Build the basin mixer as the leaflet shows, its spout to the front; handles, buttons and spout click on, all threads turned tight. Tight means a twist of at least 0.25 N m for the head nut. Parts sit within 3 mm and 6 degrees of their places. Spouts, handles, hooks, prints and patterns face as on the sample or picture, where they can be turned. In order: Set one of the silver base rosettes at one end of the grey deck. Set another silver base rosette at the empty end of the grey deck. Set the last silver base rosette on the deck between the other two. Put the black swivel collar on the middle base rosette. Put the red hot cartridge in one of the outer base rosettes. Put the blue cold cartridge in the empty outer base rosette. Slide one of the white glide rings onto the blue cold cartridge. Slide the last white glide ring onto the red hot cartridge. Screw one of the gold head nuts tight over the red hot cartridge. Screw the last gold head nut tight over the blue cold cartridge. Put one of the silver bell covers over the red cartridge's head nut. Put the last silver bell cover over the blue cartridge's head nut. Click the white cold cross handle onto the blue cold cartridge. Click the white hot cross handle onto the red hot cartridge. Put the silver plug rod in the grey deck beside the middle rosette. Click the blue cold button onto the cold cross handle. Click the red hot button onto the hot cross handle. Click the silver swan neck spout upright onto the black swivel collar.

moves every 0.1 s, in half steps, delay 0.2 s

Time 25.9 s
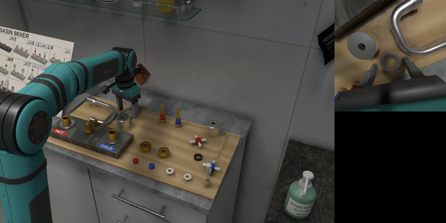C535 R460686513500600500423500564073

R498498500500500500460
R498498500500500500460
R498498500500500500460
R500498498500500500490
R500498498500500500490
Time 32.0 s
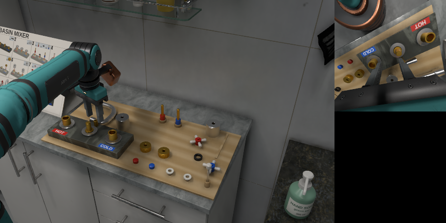C535 R440663476500600500421499562045

R625496461498490500500
R625502461500490500500
R625506461500490498500
R624510463500490498500
R622514463500490498500
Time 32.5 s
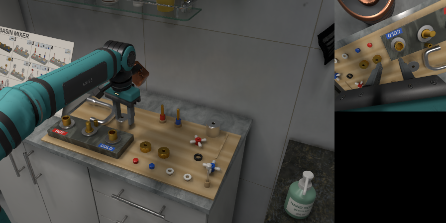C535 R467661468499600500417499555045

R622516463500490498500
R622522463498490498500
R620526462498490498500
R620534462498492498500
R616538463500492498500
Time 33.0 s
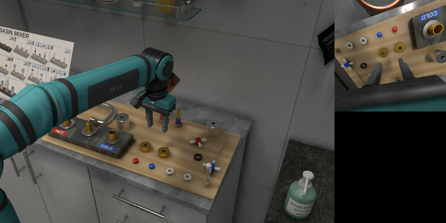C535 R494664461499600500413499549045

R609548466500492498500
R597556470500492498500
R569558478
R541550487498496498500
R516530493
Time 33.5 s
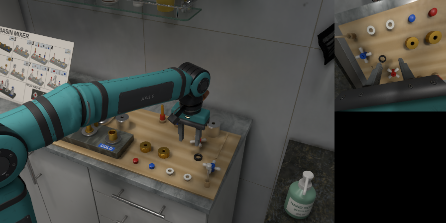C535 R520673453500600500410499543045

hold
hold
hold
R498512500
R498528498
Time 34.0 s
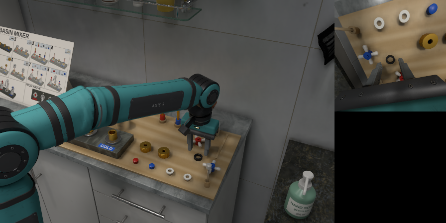C535 R525680452501600500409501542045

R498538498
R500536498
R498524500
hold
hold
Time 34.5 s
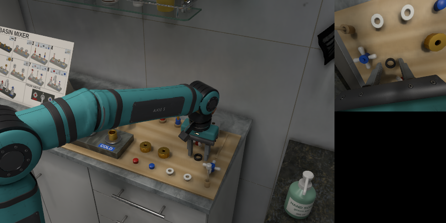C535 R525687452500600500409501542045

R498496498502500500460
R498496498502500500460
R498496498500500500463
hold
hold
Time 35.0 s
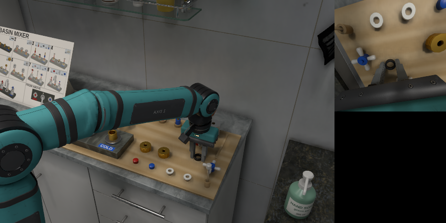C535 R525688452500600500409500542027

R498498500
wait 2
R498480500
R494462501
R471444505
R445438513
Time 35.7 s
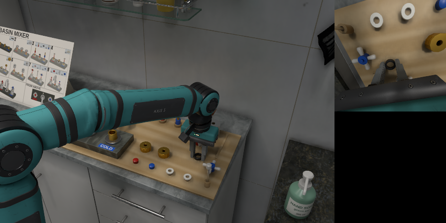C535 R525687452500600500409500542027

R415440522
R398446529
R385454533
R380458534
R378462534
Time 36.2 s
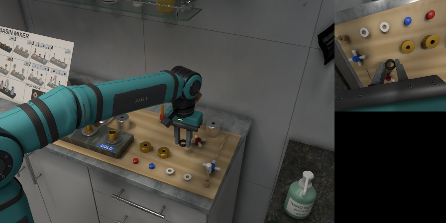C535 R510675456501600500409501542027

R378466534
R376470533
R376474535
R376476535
R376478535
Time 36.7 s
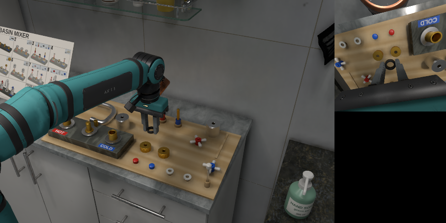C535 R483667463501600500409501542027

R376480535502500502500
R374484535
R374488535
R376492535
R378498534
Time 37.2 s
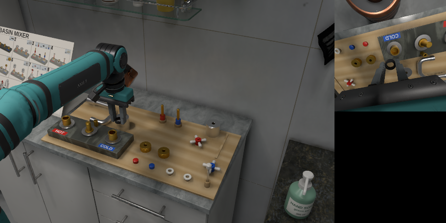C535 R456663471501600500409501542027

R387506533
R412518525
R440524516
R470520507
R487510502
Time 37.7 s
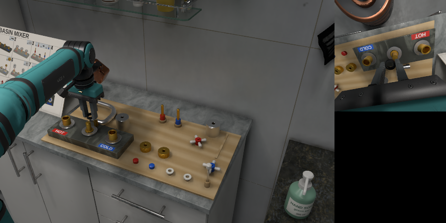C535 R432664478501600500409501542027

hold
hold
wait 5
R500510498
R500520498
R500524498
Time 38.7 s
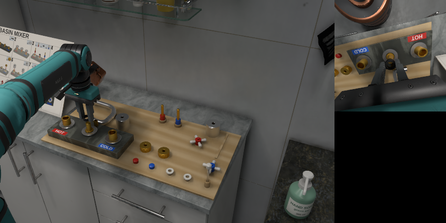C535 R429666478500600500409500542027

R500524498
R500530498
R500538498
R500538498
R500530498
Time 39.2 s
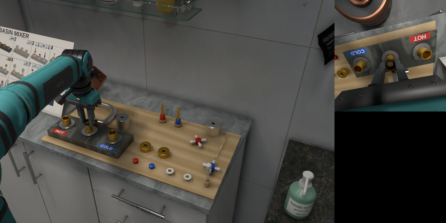C535 R430672478500600500409500542027

R500516498
hold
R500500498
hold
hold
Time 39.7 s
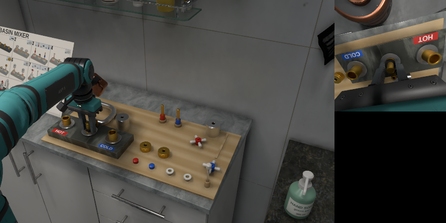C535 R430678478500600500409500542027

R500498498500500500513
hold
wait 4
R498480498
R500462498
R506438501
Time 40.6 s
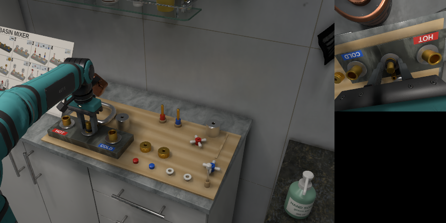C535 R430678478500600500409500542040

R519428505500498500490
R548430517500494500500
R575442525500490500500
R597458535500488500500
R609472537500488500500
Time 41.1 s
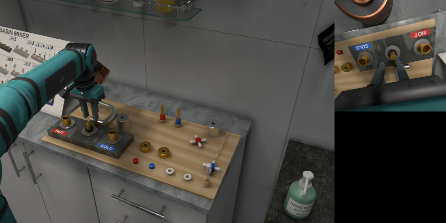C535 R435665480500600500408500540030

R615484540500488498500
R617492541500486498500
R617498541500486498500
R615502540500486500500
R615506538500488500500
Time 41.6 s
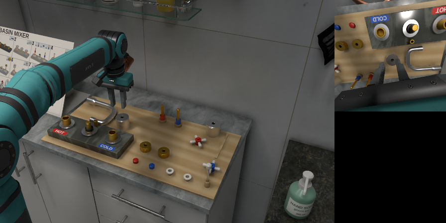C535 R459660490500600500405500531030

R615508538500488498500
R611510538500488498500
R603510536500488498500
R582510529500490498500
R561506521500492498500
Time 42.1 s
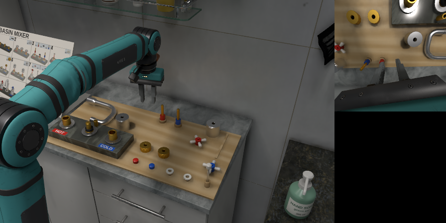C535 R484662499500600500402500521030

R532502512
hold
hold
hold
hold
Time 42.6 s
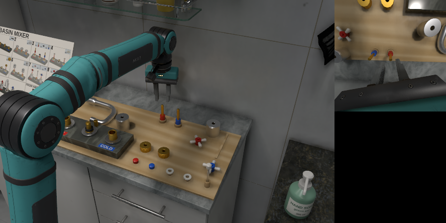C535 R495664503500600500401500517030

hold
hold
R496496499
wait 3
R496512497
R496528497
R496546497
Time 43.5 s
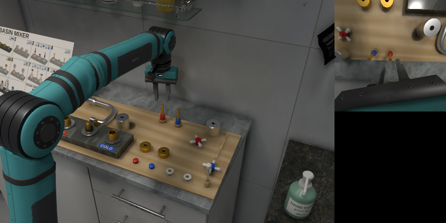C535 R495664503500600500401500517030

R498552498
R498548498
R498536498
R498520498
hold
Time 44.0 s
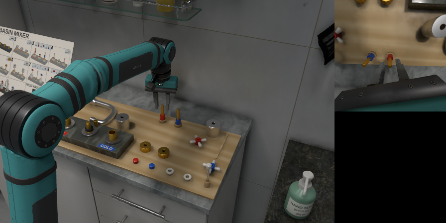C535 R494674503500600500401500517030

R498500498
R498498498500500500470
hold
hold
hold
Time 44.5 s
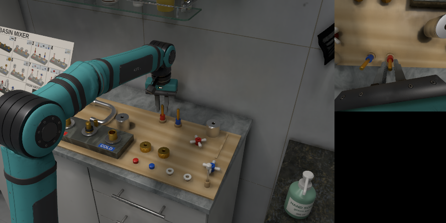C535 R494676503500600500401500517010

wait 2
R498478500
R496456499
R490434498
R478426496
R445434490
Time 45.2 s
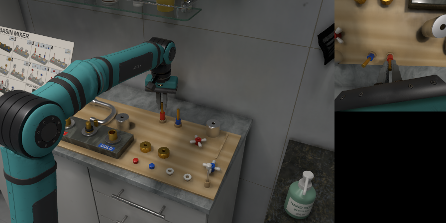C535 R494672503500600500401500517009

R411446484
R383462482
R372470480
R368480479
R366484478
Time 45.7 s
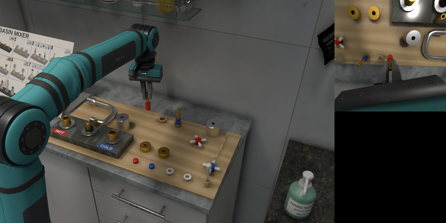C535 R478660501501600500401501517009

R366488478
R366490478
R366492478
R366494478
R365496480
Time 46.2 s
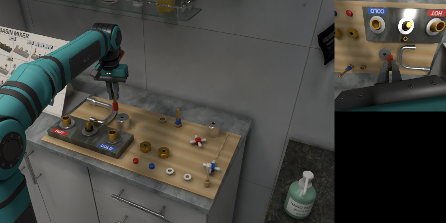C535 R449657496501600500401501517009

R365498480
R368498479
R376498480
R398498482
R423498487
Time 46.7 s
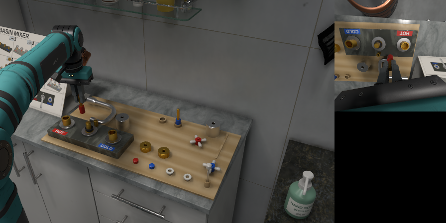C535 R419657491501600500401501517009

R457500492
hold
R496498499
hold
hold
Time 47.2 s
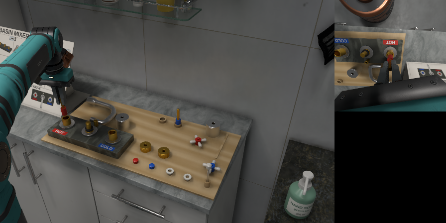C535 R407657489500600500401500517009

hold
hold
R503498496
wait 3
R500508498
R500518498
R500526498
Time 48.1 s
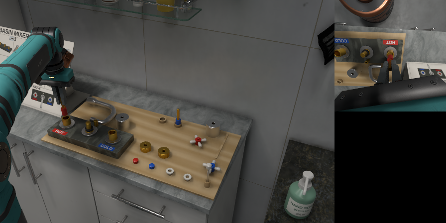C535 R407657489500600500401500517009

R500526498
R500528498
R500534498
R500538498
R500540498
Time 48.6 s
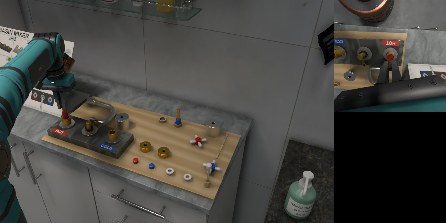C535 R407662489500600500401500517009

R500538498
R500536498
R500532498
hold
hold
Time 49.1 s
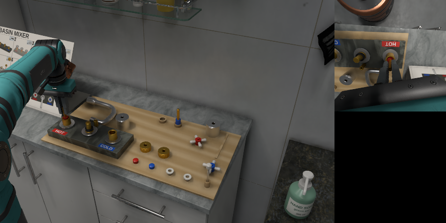C535 R407667489500600501401500517009

hold
hold
R500520498
R500512498
R500504498
R500496498
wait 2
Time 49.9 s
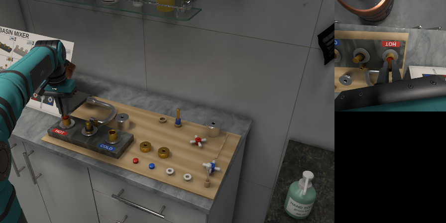C535 R407667489500600501401500517009

R501494496
hold
hold
R500496498500500500512
hold
R500496498
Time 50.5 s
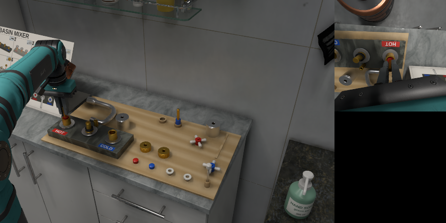C535 R407667489500600500401500517009

hold
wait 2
R500480498
R502460498
R504440499
R511432498
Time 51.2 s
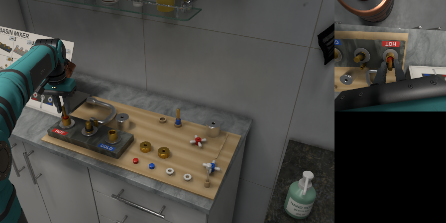C535 R407666489500600500401500517021

R536440500500496500500
R569456502500494500509
R601476503500492500500
R617488504500492500500
R625498506500492500500
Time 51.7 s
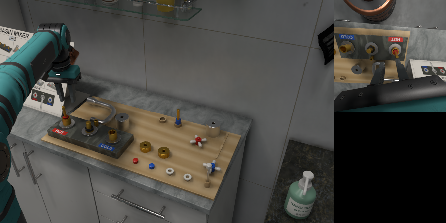C535 R415654490500600500401500514030

R627502506500492500500
R627506506500490498500
R627508504500490498500
R627512504500490498500
R627514506500492498500
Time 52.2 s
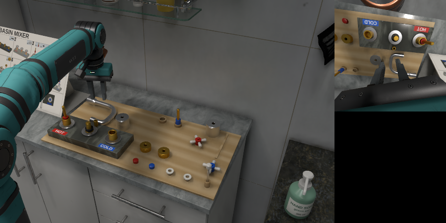C535 R442654492499600500400499508030

R627514506500492498500
R627514506500490498500
R627516506500490498500
R627516506500490498500
R625518506500490498500
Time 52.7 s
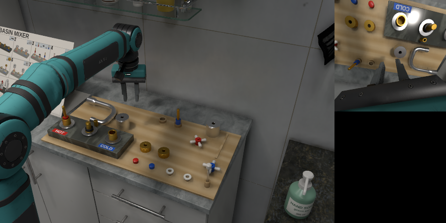C535 R470657494499600500400499501030

R625518506500492498500
R621518505500492498500
R613518504498492498500
R591514504498492498500
R567510502
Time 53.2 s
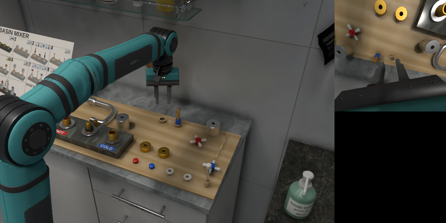C535 R498662496500600500400500494030

R536502500
hold
hold
hold
hold
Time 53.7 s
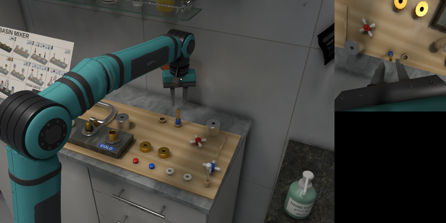C535 R510664496500600500400500491030

hold
R496498499
R494498499
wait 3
R498512498
R498528498
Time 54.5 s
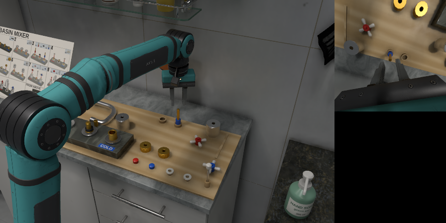C535 R509664497500600500400500491030

R498544500
R498550500
R498546500
R498538498
R498520498
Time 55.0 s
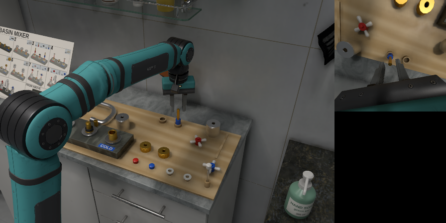C535 R509672497500600500400500491030

hold
hold
R498498500502500500470
hold
hold
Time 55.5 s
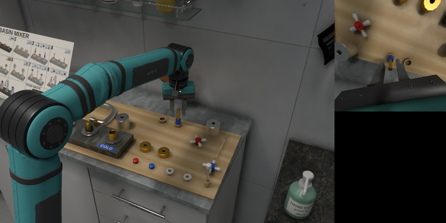C535 R509676496500600500400500491030

hold
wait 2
R496478497
R496456497
R491434494
R481424491
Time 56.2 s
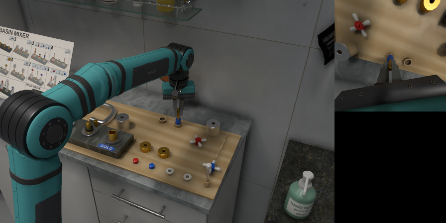C535 R509674497500600500400500491009

R451428477
R421440462
R395458449
R384470443
R380480442
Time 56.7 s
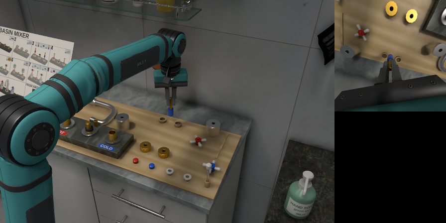C535 R500660492500600501400501491009

R378484442
R378490442500500502500
R378492442
R382494443
R388496446
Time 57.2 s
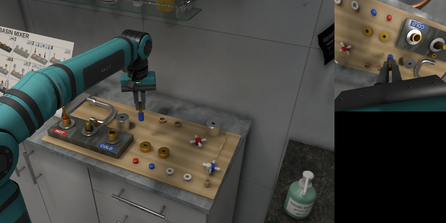C535 R474657479501600500400501491009

R408498456
R431500466
R461500481
R483498491
hold
